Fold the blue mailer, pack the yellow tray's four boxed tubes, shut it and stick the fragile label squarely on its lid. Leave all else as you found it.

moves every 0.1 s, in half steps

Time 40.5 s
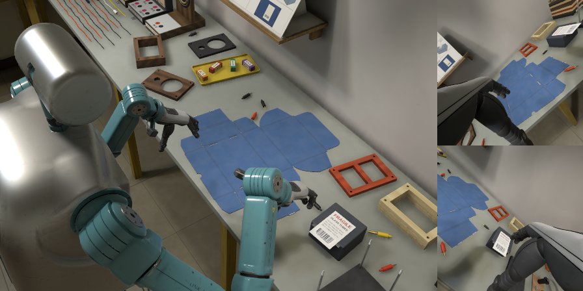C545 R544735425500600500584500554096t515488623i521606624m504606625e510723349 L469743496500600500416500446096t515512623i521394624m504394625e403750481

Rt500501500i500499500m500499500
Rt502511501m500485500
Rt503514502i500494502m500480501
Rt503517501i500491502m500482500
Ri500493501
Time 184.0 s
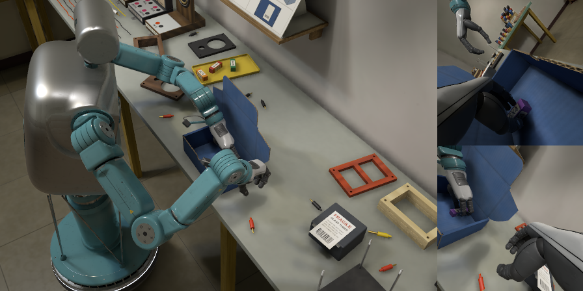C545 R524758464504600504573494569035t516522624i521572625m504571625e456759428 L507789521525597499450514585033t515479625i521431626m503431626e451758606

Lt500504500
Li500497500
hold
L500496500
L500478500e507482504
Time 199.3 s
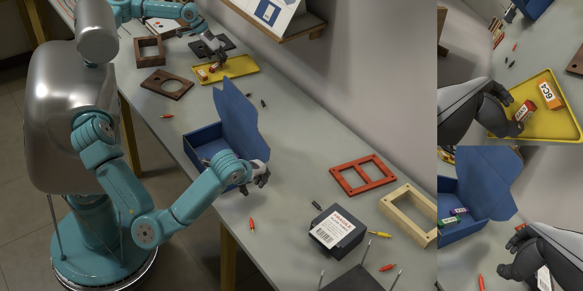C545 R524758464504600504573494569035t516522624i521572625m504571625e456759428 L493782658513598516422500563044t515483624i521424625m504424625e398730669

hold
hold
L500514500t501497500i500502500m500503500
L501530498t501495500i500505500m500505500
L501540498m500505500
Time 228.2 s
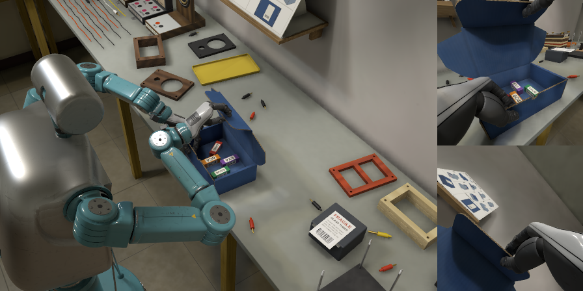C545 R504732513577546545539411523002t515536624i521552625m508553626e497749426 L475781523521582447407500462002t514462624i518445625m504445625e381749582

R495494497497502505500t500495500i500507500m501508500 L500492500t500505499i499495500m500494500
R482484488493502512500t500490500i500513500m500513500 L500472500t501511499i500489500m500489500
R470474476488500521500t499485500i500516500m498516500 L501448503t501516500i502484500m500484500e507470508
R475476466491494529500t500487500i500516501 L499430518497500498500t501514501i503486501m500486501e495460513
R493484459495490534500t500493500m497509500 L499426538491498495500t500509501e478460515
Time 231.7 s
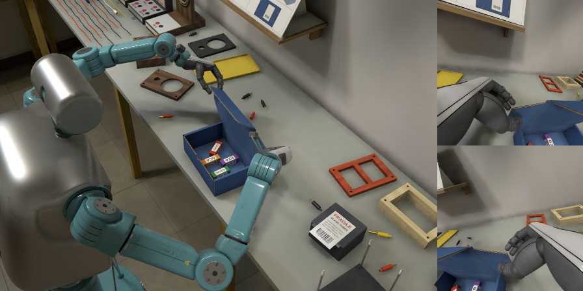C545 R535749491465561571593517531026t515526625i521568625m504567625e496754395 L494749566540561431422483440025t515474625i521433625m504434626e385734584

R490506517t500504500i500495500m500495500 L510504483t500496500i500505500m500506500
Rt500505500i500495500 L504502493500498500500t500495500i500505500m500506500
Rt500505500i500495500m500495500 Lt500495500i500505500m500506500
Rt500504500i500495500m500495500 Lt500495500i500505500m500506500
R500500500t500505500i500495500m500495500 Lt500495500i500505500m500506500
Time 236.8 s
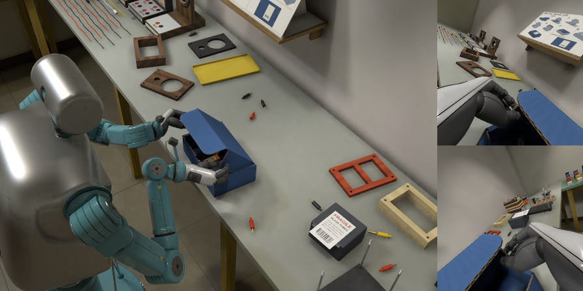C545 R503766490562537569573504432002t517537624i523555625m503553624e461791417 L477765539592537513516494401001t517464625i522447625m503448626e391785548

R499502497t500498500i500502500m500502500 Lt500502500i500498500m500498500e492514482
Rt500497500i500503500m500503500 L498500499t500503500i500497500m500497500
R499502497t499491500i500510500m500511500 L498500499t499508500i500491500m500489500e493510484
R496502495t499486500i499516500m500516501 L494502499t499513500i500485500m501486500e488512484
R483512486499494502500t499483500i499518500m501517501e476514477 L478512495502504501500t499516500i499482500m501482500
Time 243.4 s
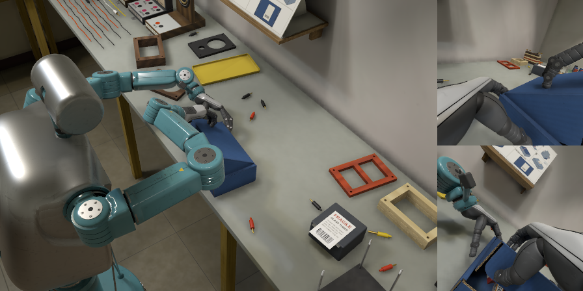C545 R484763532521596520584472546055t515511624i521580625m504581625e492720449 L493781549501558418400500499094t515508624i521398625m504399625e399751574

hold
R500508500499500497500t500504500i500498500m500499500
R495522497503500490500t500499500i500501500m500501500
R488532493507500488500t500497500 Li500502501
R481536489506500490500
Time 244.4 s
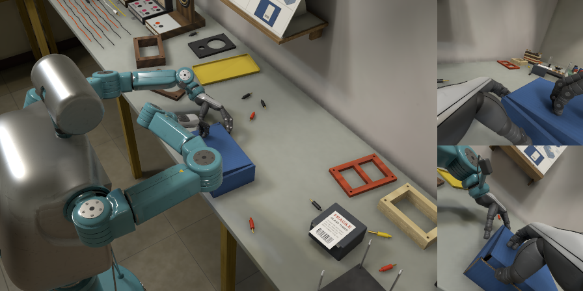C545 R476771528512599510587485547052t516515624i521579625m504584625e491725451 L493781549501558418400500499093t515508624i521399626m504399625e399751574

R501510503481500535500t499497500i500503500m500498500e503504495
R502516501482500533500
R503520502484500530500m500497500
R503518502489500524500
R500520500
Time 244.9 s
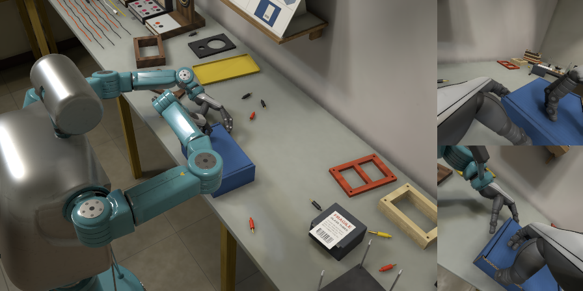C545 R476773528489599498587510547055t515512624i521581625m504583624e491726451 L493781548501558418400500499094t515508624i521399626m504399625e399751574

Ri501502500
R497522498495500504500
Ri501503501
Rm501499502
R497512496t500501500i501500501m500500502 L499496513t500495500i500505500m500505500
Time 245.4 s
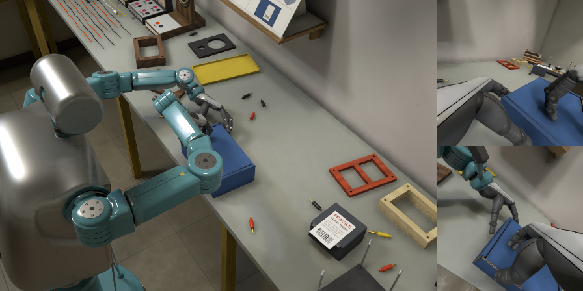C545 R476773528489599498587511547055t515511624i521580625m504582625e491726451 L493781549501558418400500499093t515507624i521399626m504399625e399751574

R496494495t501506500i500497500m500499501 L496488537t500490500i500510500m500510500
R502470485t501513499i500492499m500496500 L483474555500502500500t500489500i500510500m500512500
R512440461500500500500t501519497i499487498m500493499 L462456561505502498500t500490500i500510500m500512500
R525436443505500491500t500497500i500502500m500498500e530462446 L449446547515504497500t500489500i500510500m500512500
R540456440512498479500t499491501 L448456519527506497500t500489500i500510500m500512500
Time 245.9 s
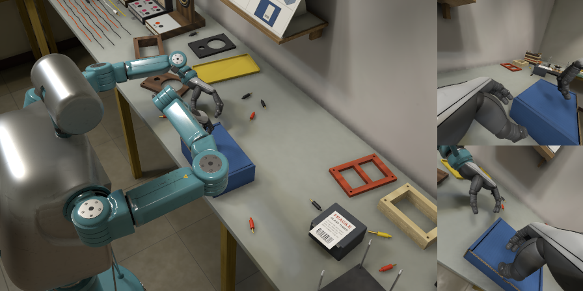C545 R480762520492600499587508548039t516522624i521574625m504578625e494721445 L485772561500564423400502501058t515491625i521416626m504418626e394746578

R552480444516498472500 L455468495532508495500t500490500i500510500m500512500
R555496450516498470500 L458476481535508494500t500491500i500511500m500512500
R555502455517498469500 L461478476535508494500t500491500i500513500m500507500
R554504457517498469500 L461478476535508494500t500490500i500507500m500506500e458466518
R554504457519498469500 L462478477535508494500t500500499i500503499m500502499e462464515
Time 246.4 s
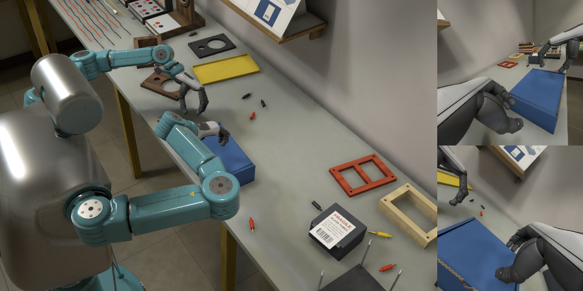C545 R494761509517598514585478548049t515515624i521579625m504579625e501721426 L475767558500583445400505508031t515478625i521432626m504431626e380738585

R554504457517498469500 L462478477535508494500t500494498i500506498m500505499
R552504456517498469500e509510430 L463480475535508494500t500496500i500502500m500502500
R554504457517498469500e505512429 L463480475535508494500t500493499i500504499m500501499
R554504457517498469500e502520426 L461480476535510494500t501488497i500507498m500503499
R554506457517498469500e499522428 L461480476535510494500t500501500i500499500m500499500
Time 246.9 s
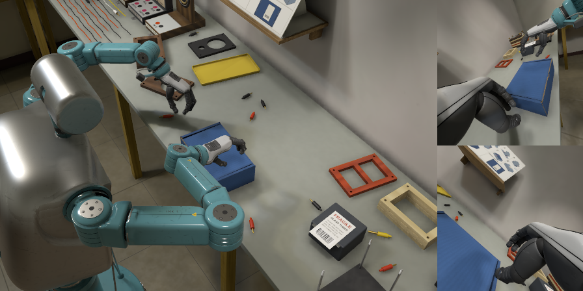C545 R510761496545584531571445543049t515515624i521579625m504579625e504725407 L464761552502597478402507518014t516467622i521439624m504436624e372731587

R554506457519498469500e494522428 L462482477535508494500t500498500i500501500m500501500
R556506458520498468500e490524431 L464482478532506495500t499505502i500495502m500498501
R556506458518498467500 L471486482524506497500
R556506458517498469500 L487494490512504500500
R555506459517498469500
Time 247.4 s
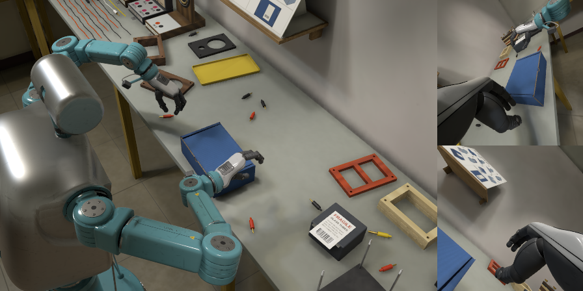C545 R526762485566561544551421533049t515515624i521579625m504579625e501731389 L457758549505600499403506524022t515472624i521434626m504434625e368727587

R551506462516498470500 L500500500500500500500t500501500
R537504470513498477500e489512471
R518502485
hold
hold
hold
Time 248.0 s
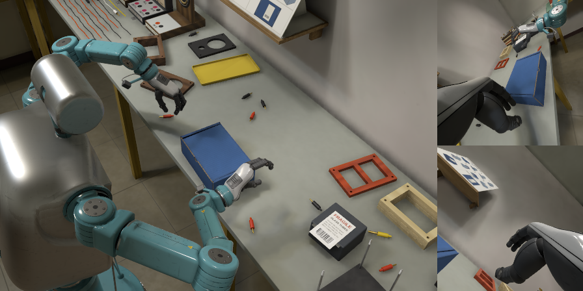C545 R532762481572549549540413528049t515515624i521579625m504579625e498734382 L457758549505600499403506524023t515472624i521434626m504434625e368727587

hold
hold
B499496501
B497486503
L501500498 B494475505
R502500497 B491465507
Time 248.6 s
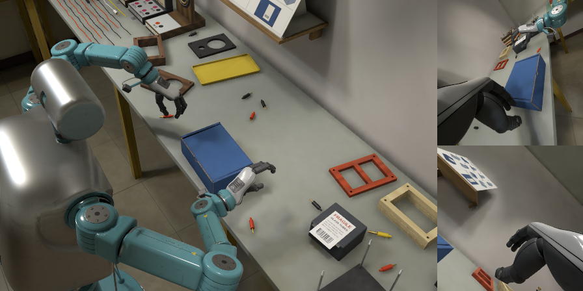C545 R534762475572549550540413528049t515515624i521579625m504579625e500734378 L459758542505600498403506523023t515472624i521434626m504434625e369727582

B489456509
B487448511
B485442512
B485439512
B485437513
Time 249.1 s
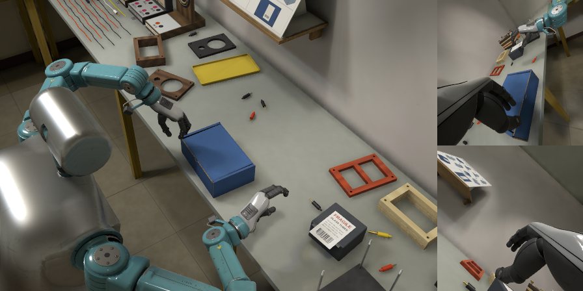C545 R542762452570549553539413530049t515515624i521579625m504579625e512734355 L464758516506600499402506519023t515472624i521434626m504434625e372727553

B485437513
B485439513
B486443512
B487448511
B489455509
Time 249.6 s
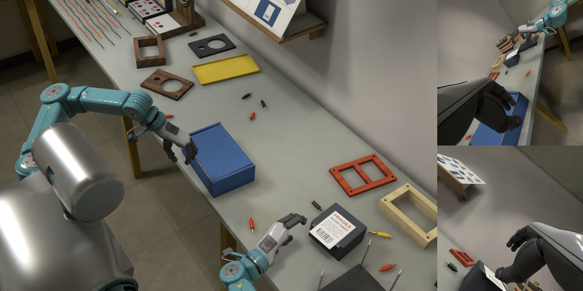C545 R551762431567549556537413531049t515515624i521579625m504579625e527734330 L470758491506600499401506515023t515472624i521434626m504434625e377727521

B491464507
B493474505
B496484504
hold
hold
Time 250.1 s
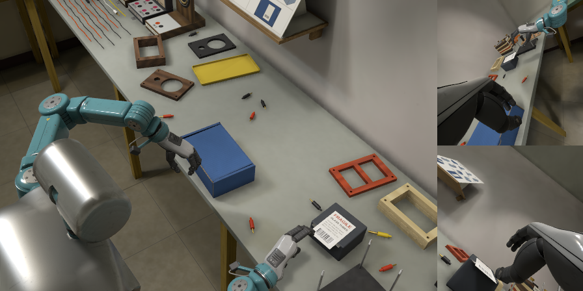C545 R555762421566549557537413532049t515515624i521579625m504579625e533734320 L473758480506600499401506513023t515472624i521434626m504434625e380727508

hold
hold
hold
hold
R502504501t500502500
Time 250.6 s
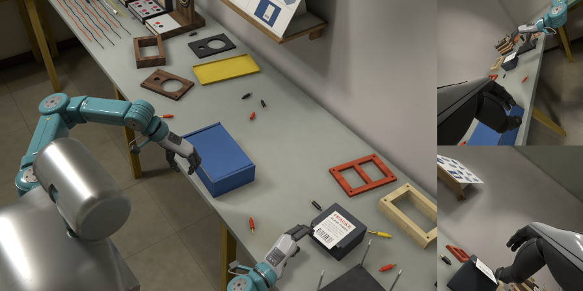C545 R555762422566549557537413532049t515515624i521579625m504579625e532734320 L473758481506600499401506513023t515472624i521434626m504434625e380727509

R512520507505500496500t500507500i500495500m500495500
R523540513507500492500t500506500
R534560517510502490500t500505500m500495500
R541566521511502488500t500504500i500496500m500495500e497544546
R543554526509500489500t500504500i500496500m500495500e498534549
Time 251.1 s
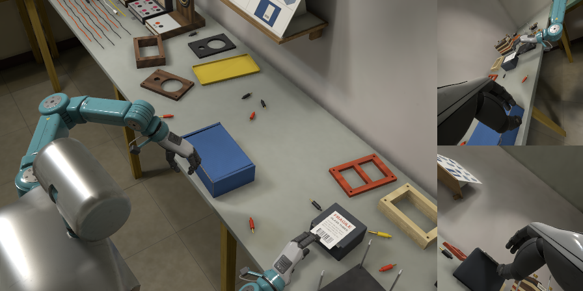C545 R562773425570540559530408526036t515522625i521573625m504572625e532742327 L473758481506600499401506513023t515472624i521434626m504434625e380727509

R541532529507500492500t500504500i500496500m500495500e499520543
R538516530t500504500i500496500m500495500
R533504527t500505500i500496500m500495500
R521498516t500505500i500496500m500495500
Rt500505500i500496500m500495500
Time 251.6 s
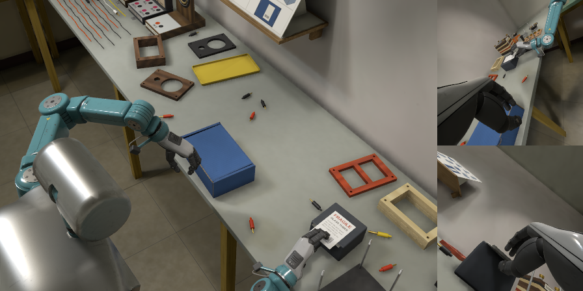C545 R571777432571536560527407523021t515529625i521566625m504564625e532745336 L473758481506600499401506513023t515472624i521434626m504434625e380727509

Rt500505500i500496500m500495500
Rt500505500i500496500m500495500
Rt500505500i500496500m500495500
Rt500505500i500496500m500495500
Rt500505500i500496500m500495500
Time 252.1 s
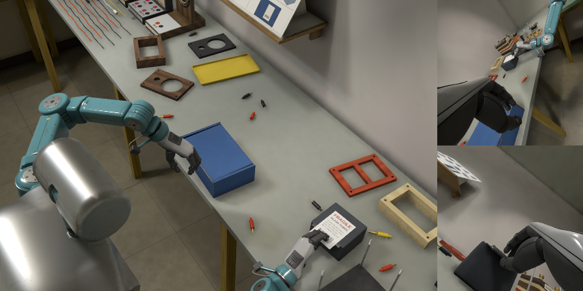C545 R571777432571536560527407523008t515536625i521561625m504557625e532745335 L473758481506600499401506513023t515472624i521434626m504434625e380727509

Rt500505500i500495500m500495500
Rt500505500i500495500m500495500
Ri500495500m500500499
R500502500t500501499i500495500
R498500499t500505498i500498499m500496498
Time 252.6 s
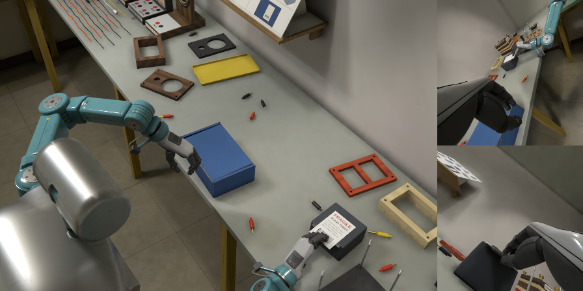C545 R571777432571536560527407523000t515540625i521554626m504555625e532745335 L473758481506600499401506513023t515472624i521434626m504434625e380727509

R494484494t501512496i500495497m500493498
R486466488t502519493i499490495m500492497
R475452479501500498500t502521491i499489495m501491496
R469442474502500497500t501519492e503472465
R466440470505500496500e503470465
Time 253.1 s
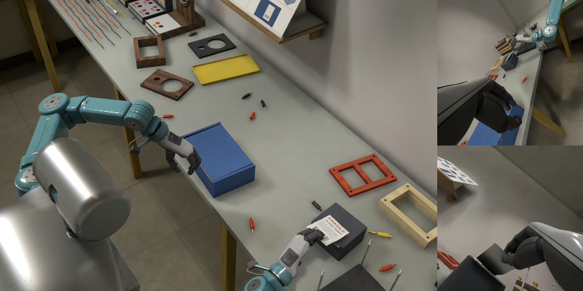C545 R565766427572534561526406522000t516543624i521553625m505552625e533741329 L473758480506600499401506513023t515472624i521434626m504434625e380727509

R461440467506500494500
R458440465506500494500
R459440466506500494500
R465446469506500494500
R471456475504500493500
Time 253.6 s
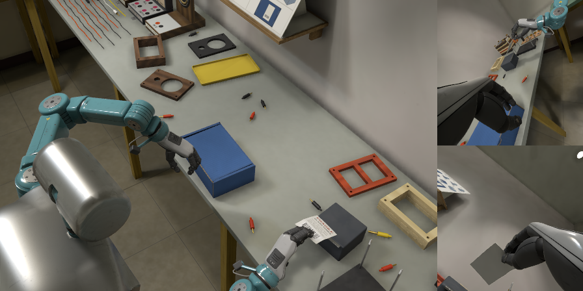C545 R556752419573528562522404518000t516543624i521553625m505552625e532736319 L473758481506600499401506513023t515472624i521434626m504434625e380727509

R481474485
R494490494
hold
hold
B500501500
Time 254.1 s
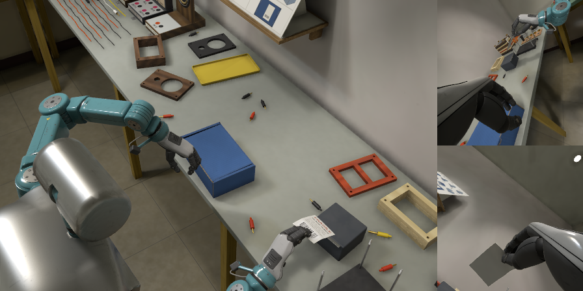C545 R554749417574526562520404517000t516543624i521553625m505552625e531735317 L473758481506600499401506513023t515472624i521434626m504434625e380727509

B501505499
B503514497
B506524495
B508533493
B510541491
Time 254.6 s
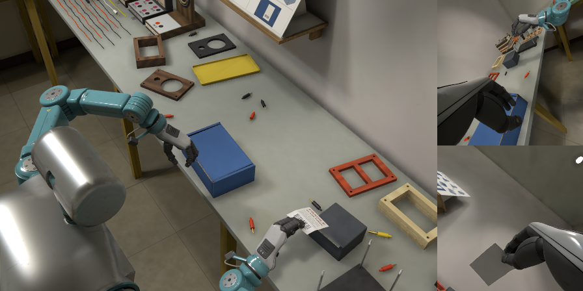C545 R550749426575526561520404517000t516543624i521553625m505552625e527735324 L470758490505600499401506515023t515472624i521434626m504434625e378727518

B512548490
B514554488
B515559487
B515562487
B516564486
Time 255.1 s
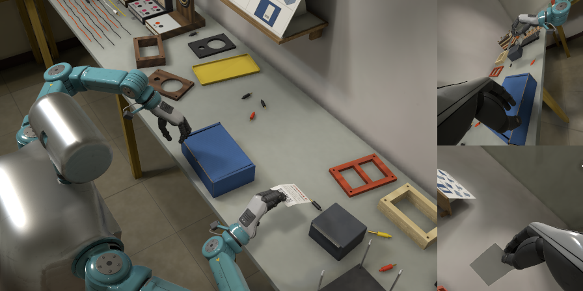C545 R539749449578526557521404516000t516543624i521553625m505552625e512735347 L463758517505600499402506519023t515472624i521434626m504434625e372727548

B516565486
B516565486
B516562487
B515558487
B513553488
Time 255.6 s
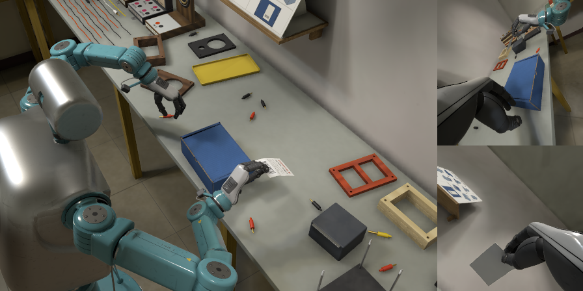C545 R531749472580526554522404515000t516543624i521553625m505552625e497735374 L457758544505600498403506524023t515472624i521434626m504434625e368727582

B512548490
B510540492
B508532493
B505523495
B503513497
